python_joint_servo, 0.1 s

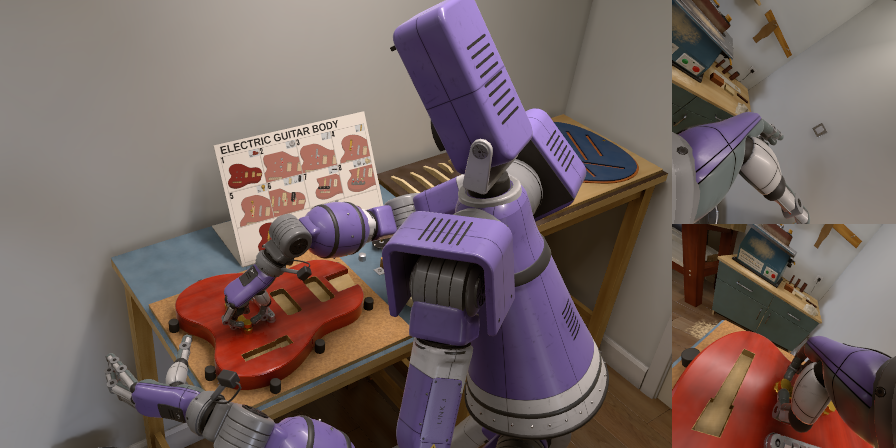R joints 61 13 -60 90 40 -65 9, 476 91 67, -2 1 -100, 62 78 -1, 6, tips 18 32 106, 18 60 107, 7 45 63, -10 43 56. L joints 6 26 48 115 83 -51 54, 430 432 309, 72 -70 0, -69 -71 12, 96, tips 15 12 123, 21 -106 124, 4 -106 125, -13 -107 122. Torso joints 490. Base. Camera -185 1080 1181, 35 -74 -58, -89 -46 5
right.servo_j([1.070, 0.223, -1.047, 1.565, 0.691, -1.138, 0.151])
right.gripper.move(0.006)
right.move_thumb(0.018, 0.032, 0.106)
right.move_index(0.018, 0.060, 0.107)
right.move_middle(0.007, 0.045, 0.063)
right.move_ring(-0.010, 0.043, 0.056)
left.servo_j([0.098, 0.458, 0.845, 2.007, 1.452, -0.884, 0.949])
left.gripper.move(0.096)
left.move_thumb(0.015, 0.012, 0.123)
left.move_index(0.021, -0.106, 0.124)
left.move_middle(0.004, -0.106, 0.125)
left.move_ring(-0.013, -0.107, 0.122)
torso.move(0.490)
base.move(0.000, 0.000, 0.000)

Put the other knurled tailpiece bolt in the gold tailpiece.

right.servo_j([0.986, 0.149, -1.022, 1.630, 0.329, -1.311, 0.607])
right.gripper.move(0.000)
right.move_thumb(0.018, 0.036, 0.104)
right.move_index(0.019, 0.053, 0.104)
left.servo_j([0.099, 0.458, 0.845, 2.005, 1.452, -0.884, 0.949])
